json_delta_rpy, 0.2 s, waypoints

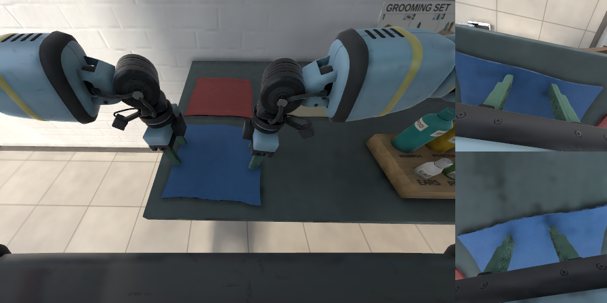R 464 -72 29, 0 10 -100, -100 7 0, 60. L 479 139 29, 0 -10 -100, 100 -6 0, 60. Base. Head 0 54. Camera 221 0 385, 58 0 -81, 0 -100 0

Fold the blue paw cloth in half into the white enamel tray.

{"right": {"position": {"x": 0.6, "y": -0.2, "z": -1.3}, "rotation": {"roll": 0.0, "pitch": 0.1, "yaw": 0.1}}, "left": {"position": {"x": 0.0, "y": -0.1, "z": -1.2}, "rotation": {"roll": 0.2, "pitch": 0.0, "yaw": -0.3}}, "base": {"forward": 0.0, "left": 0.1, "turn_left": 0.0}}
